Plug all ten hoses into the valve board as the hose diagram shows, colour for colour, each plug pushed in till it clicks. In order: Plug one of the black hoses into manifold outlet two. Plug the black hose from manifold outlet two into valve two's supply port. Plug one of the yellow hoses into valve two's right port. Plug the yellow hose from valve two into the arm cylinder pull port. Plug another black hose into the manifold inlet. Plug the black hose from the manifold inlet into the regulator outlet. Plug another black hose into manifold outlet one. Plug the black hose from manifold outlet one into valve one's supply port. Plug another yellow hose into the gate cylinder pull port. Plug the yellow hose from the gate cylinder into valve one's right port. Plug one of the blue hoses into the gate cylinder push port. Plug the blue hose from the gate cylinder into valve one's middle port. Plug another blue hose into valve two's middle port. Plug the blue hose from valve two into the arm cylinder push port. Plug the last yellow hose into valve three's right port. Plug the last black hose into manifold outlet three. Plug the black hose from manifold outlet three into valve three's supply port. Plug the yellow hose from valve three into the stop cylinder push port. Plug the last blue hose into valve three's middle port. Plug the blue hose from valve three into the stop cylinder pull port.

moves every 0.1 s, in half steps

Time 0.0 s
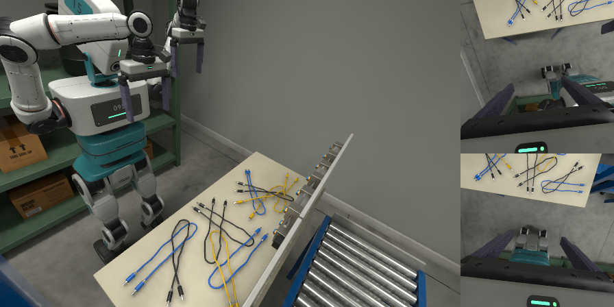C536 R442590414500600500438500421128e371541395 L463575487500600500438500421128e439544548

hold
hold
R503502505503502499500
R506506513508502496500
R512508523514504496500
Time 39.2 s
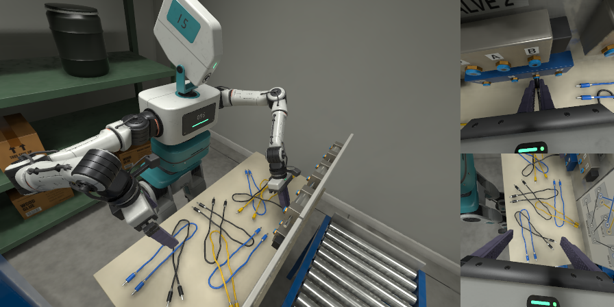C536 R470632337532592524560500420128e389606348 L586678395538587470438500421014e566587483

hold
hold
L499500502
L497492503e497488503
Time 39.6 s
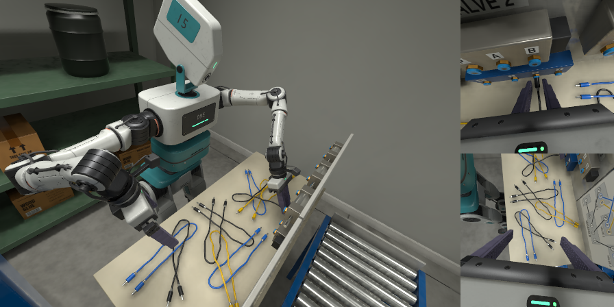C536 R470632337532592524560500420128e389606348 L586677395538587470438500421027e566587483

L491480508e496480507
L479460521500496500500e496468518
L468442534500492500500e495456528
L464444554500480500500e491450529
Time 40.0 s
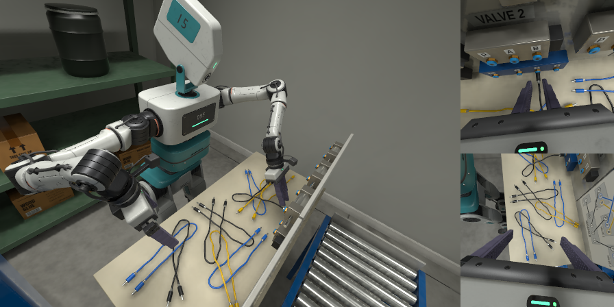C536 R470632337533591524560500420128e389606348 L581667401540587472442500418027e565580487

L467460569500464500507e488456524
L477480579500450500500e488466513
L484494583500442500500e487474502
L493500582502438501500e489482496
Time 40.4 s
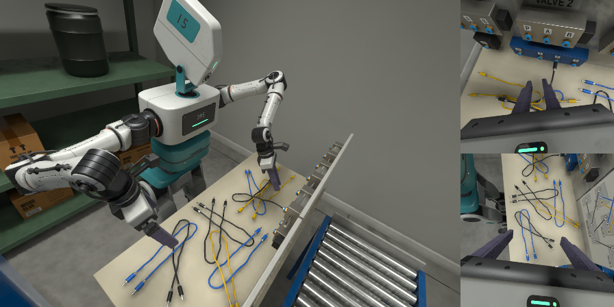C536 R470632337533591524560500420128e389606348 L576663418548587488477499403033e563571491

L498504577503436499500
L503508575501436498500
L507510571501436498500
L508514568502436501500e500504494
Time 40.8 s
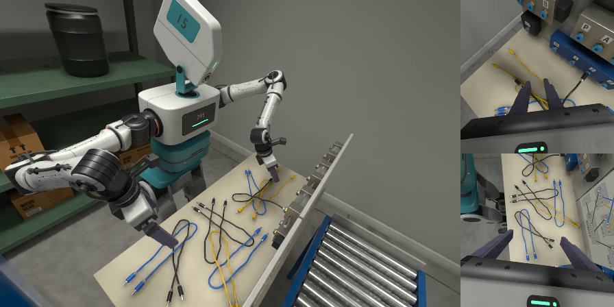C536 R470632337532592524560500420128e389606348 L577665434549586512525499403034e562571490

L508516566502438501500e500506494
L509518564503438499500
L510520562501438498500
L510520556500444500500
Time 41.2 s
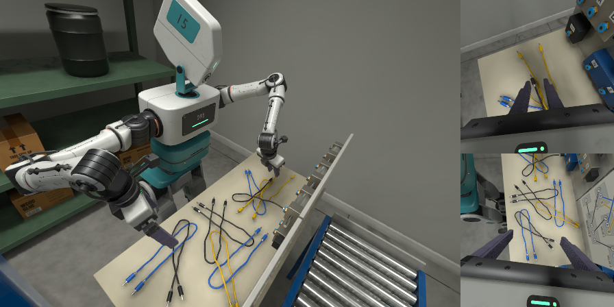C536 R470632337532592524560500420128e389606348 L578669448538586534567500426034e563573490

L508520547502452501500
L507514532503468499500
L503508518501482498500
hold
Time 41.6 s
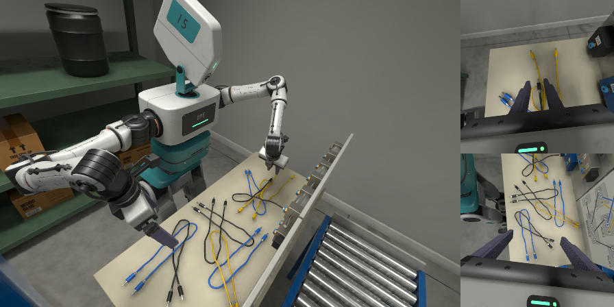C536 R470632337533592524560500420128e389606348 L579672454530586542581500442034e565576491

L501500503
hold
hold
L500512500497502503487
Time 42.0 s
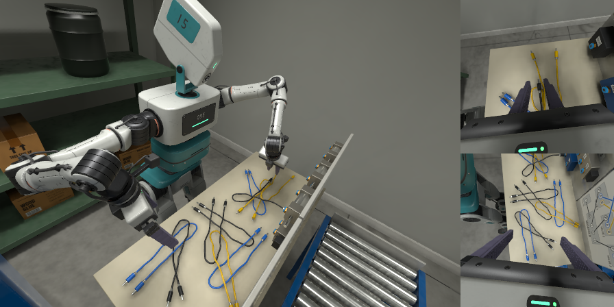C536 R470632337533592524560500420128e389606348 L580672454530586541581500441034e565576491

L500522500494504506500
L500516500
L500510500497502501500e508512507
L503532499494506506500e522536524
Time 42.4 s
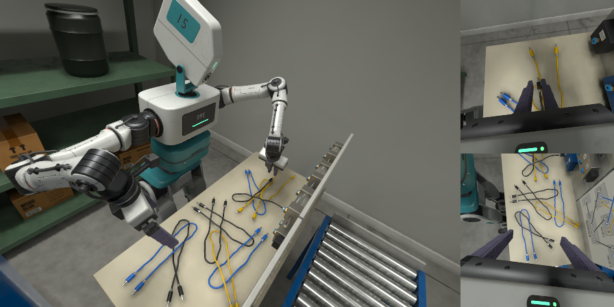C536 R470632337533591524560500420128e389606348 L580676454529588537580500439021e567579494

L504558501489510509500e527550534
L504560501489506507500
L502546501e513536511
L500530500e510532503
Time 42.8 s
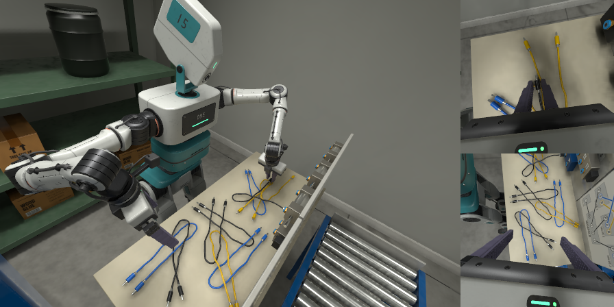C536 R470632337533591524560500420128e389606348 L580687454526591532577500437021e572588498

L500520500500502500500e507524504
hold
hold
hold
L500502500500500500478
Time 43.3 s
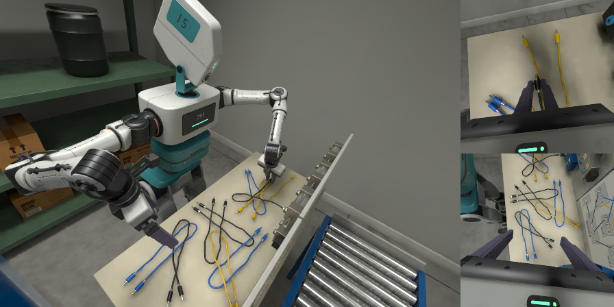C536 R470632337533592524560500420128e389606348 L580689454526591531577500436021e572591499

hold
hold
hold
hold
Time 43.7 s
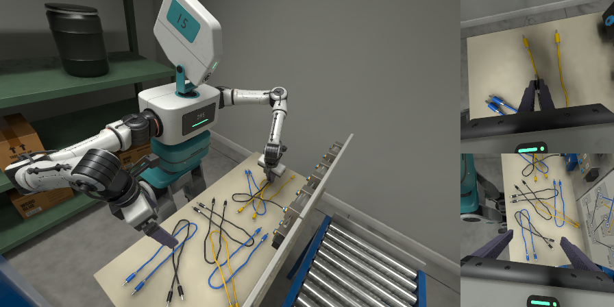C536 R470632337533592524560500420128e389606348 L580689454526591531577500436012e572591499

hold
L499500502
L500492500
L500480500
L501458498
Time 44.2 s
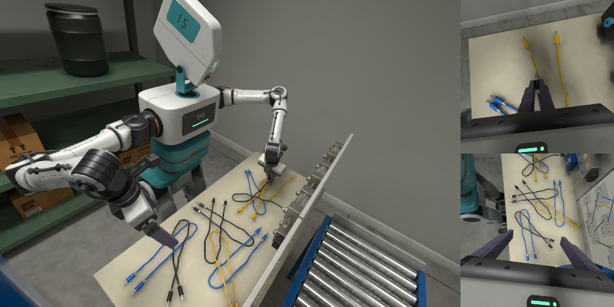C536 R470632337532592524560500420128e389606348 L580687454526591531577500436012e572590499

L500442500
L500450500
L500470500
L502488501
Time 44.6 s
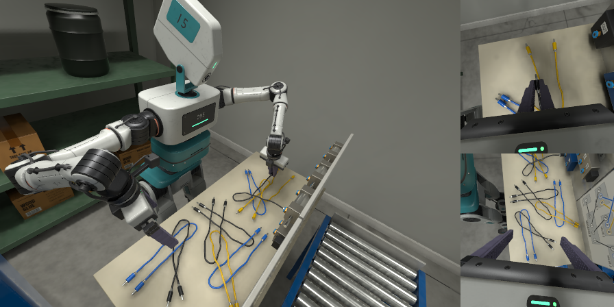C536 R470632337533592524560500420128e389606348 L580677454526591531577500436012e572586502

hold
L500500500
hold
hold
L501496496500504500500
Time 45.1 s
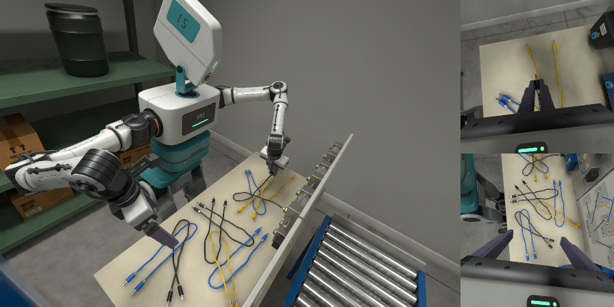C536 R470632337532592524560500420128e389606348 L581677454526591531577500436012e572586502

L501490492500510500500
L500480485501524498500
L503470478501538498500
L503460470501550498500e490472505
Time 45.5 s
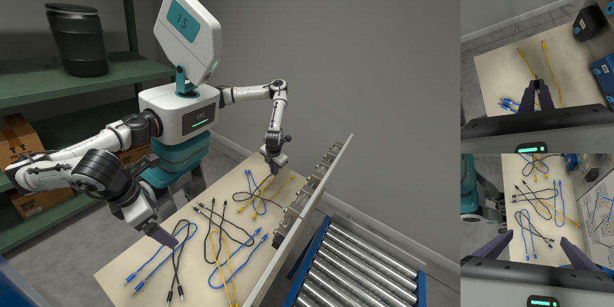C536 R470632337532592524560500420128e389606348 L581671450533591525560500420012e571583502

L503456465501556498500e489470507
L504458461501558496500e492476512
L506460460501558496500e493480515
L505460458501558498500
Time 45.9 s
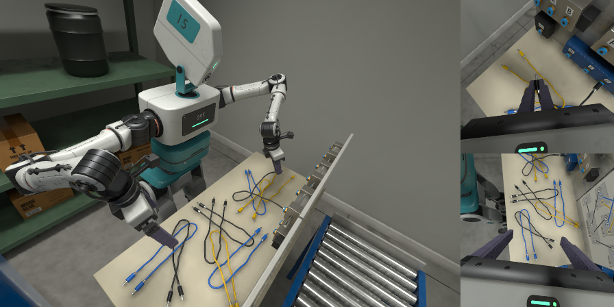C536 R470632337532592524560500420128e389607348 L582662441543590508520500402012e569578505

L507460458501558498500
L507464458499558496500
L507466458499560496500
L505468458499560497500e500496532
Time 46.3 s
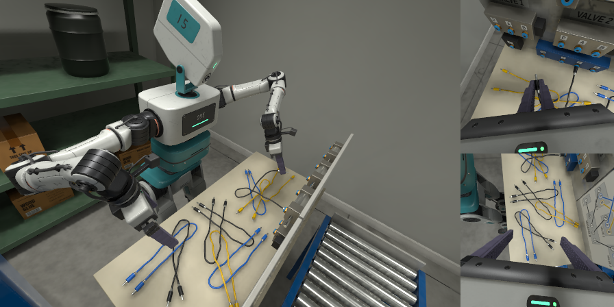C536 R470632337533591524560500420128e389607348 L584654432545589488474500403012e569576511

L508470456499558497500e499498529
L517478455499552497500e502506520
L525488454499542497500
L536500453498528499500
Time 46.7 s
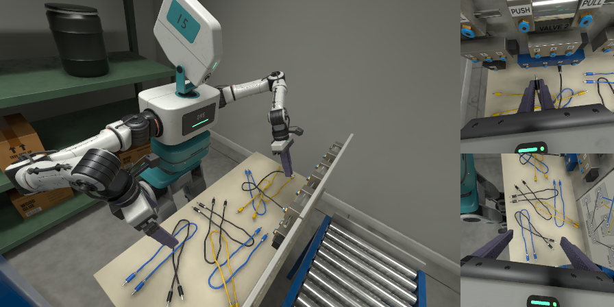C536 R470632337533592524560500420128e389606348 L588650422539588472442500418012e569577515

L544510455498516499500
L533512469
L520508483
L508502494
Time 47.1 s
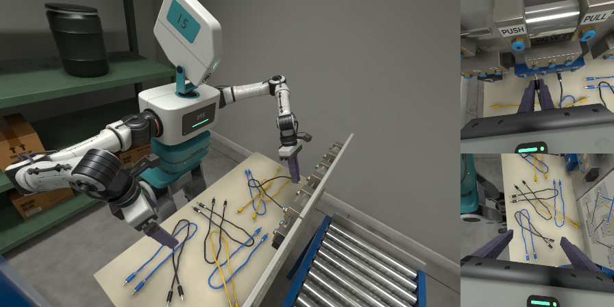C536 R470632337532592524560500420128e389606348 L594652416538588470439500421012e571581511

L503500499
hold
hold
L506500496
L511500491
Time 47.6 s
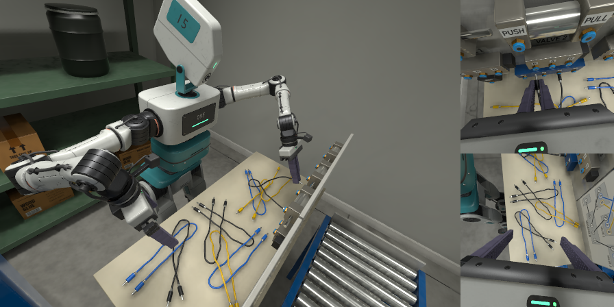C536 R470632337533592524560500420128e389606348 L595652416538587470439500421012e571581510

L509500490
L506500494
L508498494
L511498491
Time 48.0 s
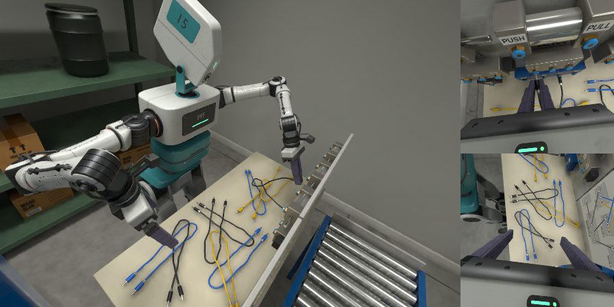C536 R470632337532592524560500420128e389606348 L597652414538587470439500421012e571581509

L514500490
L516500488
L516500488
L516500488
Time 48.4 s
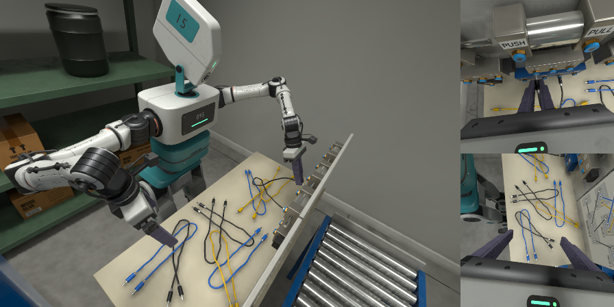C536 R470632337533591524560499420128e389606348 L597652414537588471439500421012e571582507

hold
hold
hold
L511500493e497494501
L503500499
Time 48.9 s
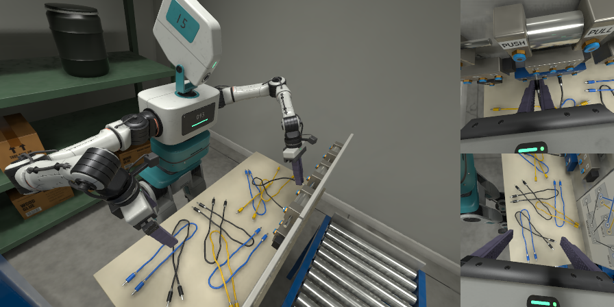C536 R470632337533592524560499420128e389607348 L597652414537588471439500421012e571581507

L489500509
L474500521
L474500523
L481500515
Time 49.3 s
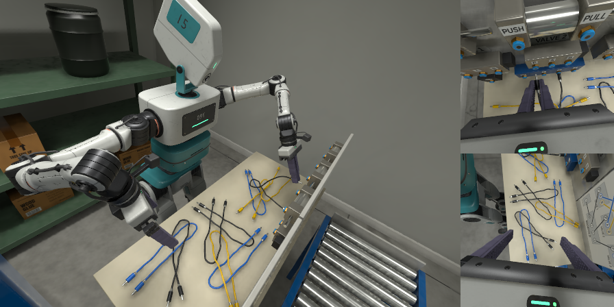C536 R470632337533592524560500420128e389607348 L593652417538587470439499421012e571580511

L491500508
hold
hold
hold
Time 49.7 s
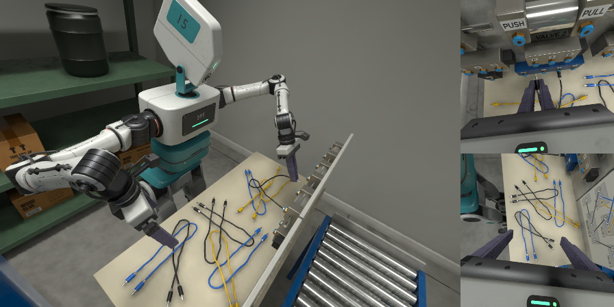C536 R470632337533592524560500420128e389607348 L592652418538587470439499421012e570580512

L504498493502502501500
L511496487
L518498485
L520498483501500498500
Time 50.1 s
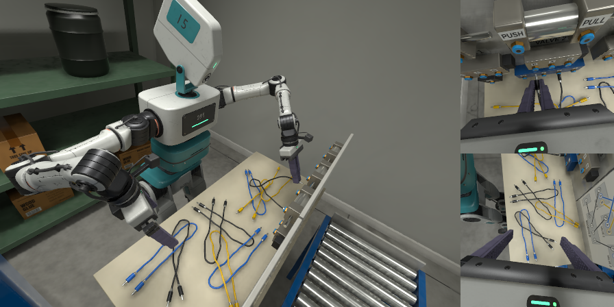C536 R470632337532592524560500420128e389607348 L595652415538588471438500421012e571581510

L518498485
L514500488e499498489
L514500490e499498491
L514498490e499500491
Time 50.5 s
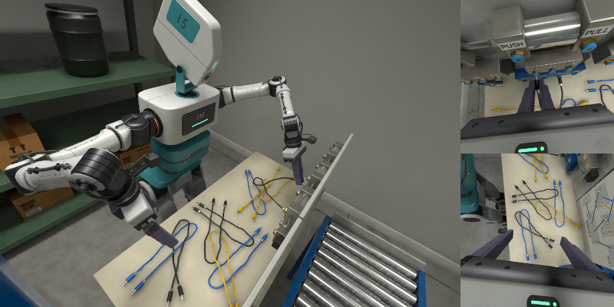C536 R470632337533592524560500420128e389606348 L597651413537588471438501421012e570581507

L516498488e499500496
hold
hold
hold
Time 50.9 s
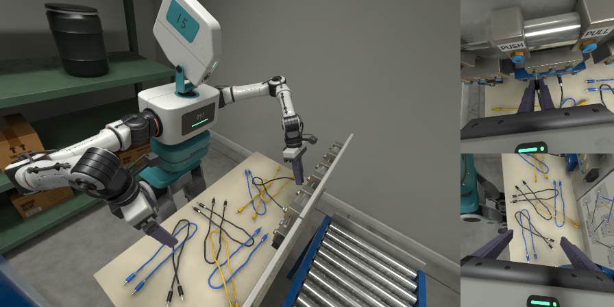C536 R470632337533591524560499420128e389606348 L597651413537589472438501421012e570580506

L508500496
L499500502
L494502506
L489506509
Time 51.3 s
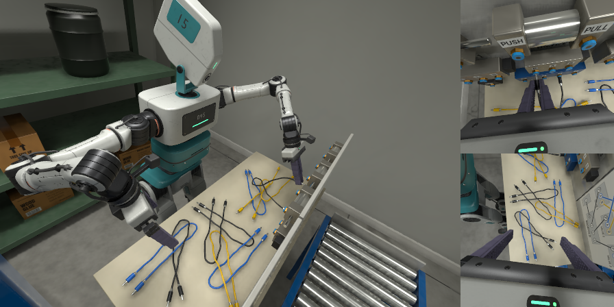C536 R470632337532592524560500420128e389606348 L596652414538588470438501422012e570580508

hold
L503502499
L511500493
L511500491
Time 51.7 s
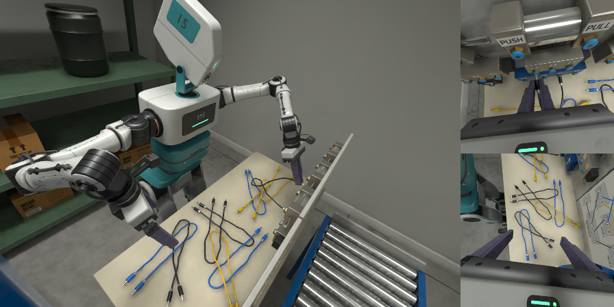C536 R470632337532592524560500420128e389606348 L597652414538588471438501421012e571581508

L512500489
L514500488
hold
hold
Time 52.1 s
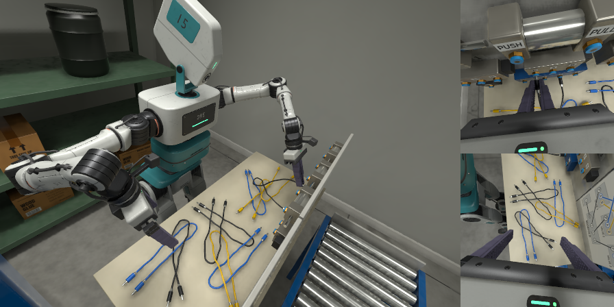C536 R470632337532592524560500420128e389606348 L598653413537588472438501421012e571582506

L508492494
hold
hold
L514494490
L520494483
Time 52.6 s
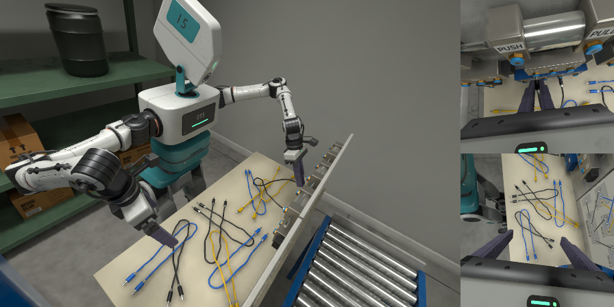C536 R470632337533592524560500420128e389606348 L599653412537589472438501421012e571582506

L520496483494500494500
L521498481490502491500
L521498481490502491500
L523496482
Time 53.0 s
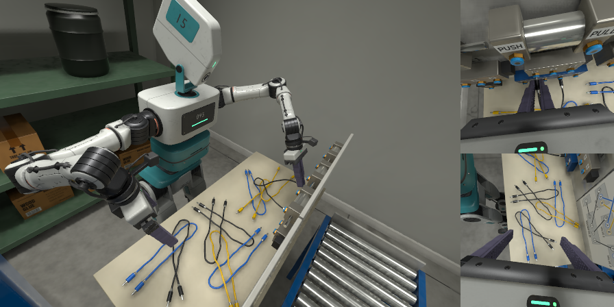C536 R470631337533591524560499420128e389606348 L599653412538588471438501422012e571582506

L523494482498500499500
L522492484504500506500
L518494485
L512496489492500491500e498492506
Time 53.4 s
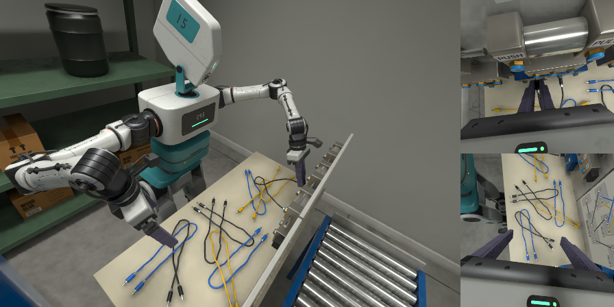C536 R470632337533592524560500420128e389606348 L599653412534590475438501421012e571582503

L509496490
hold
hold
L514494490501500503500
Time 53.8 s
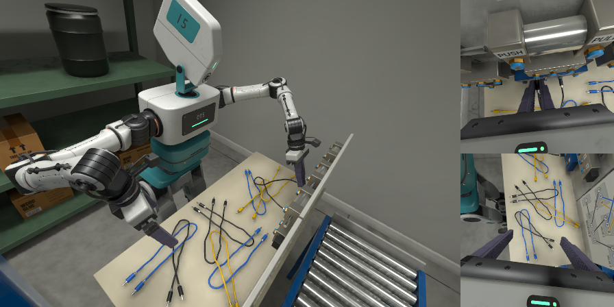C536 R470632337533592524560500420128e389606348 L599653412535590474438501421012e570581504

L515492486504500508500
L518492485501500503500
L518494485
L517496487489502488500
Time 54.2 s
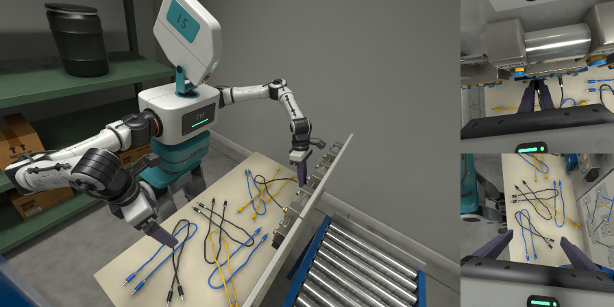C536 R470632337533592524560499420128e389606348 L600653411531592477438501421012e570582501

L514500488483502480500
L514500488480500477500
L514502490481500479500
L512500489
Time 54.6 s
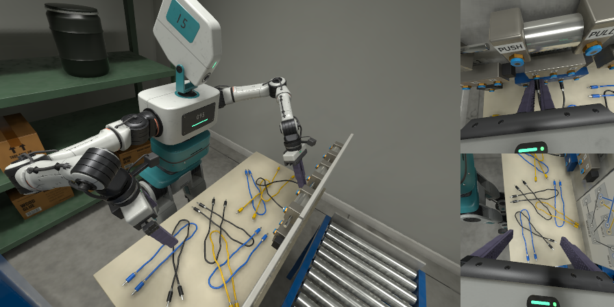C536 R470632337533591524560499420128e389606348 L600653411543584468438501421012e571582506

L512498489496500499500
L514496490506500508500e495494482
L512494489510500514500
L509494492
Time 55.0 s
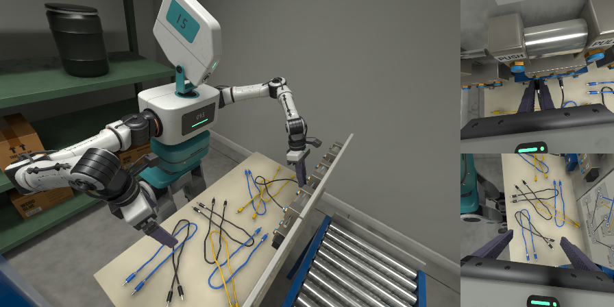C536 R470632337533592524560500420128e389607348 L600653411535590474438501421012e570581503

L506496496497500497500
L504498495
hold
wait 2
L501496498
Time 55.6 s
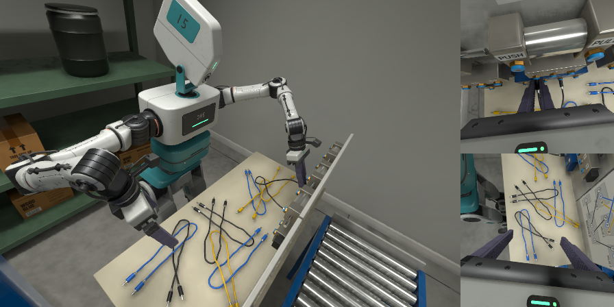C536 R470632337533592524560500420128e389606348 L600653411536589473438501421012e570581504

L497496501497500497515
hold
L496496501
hold
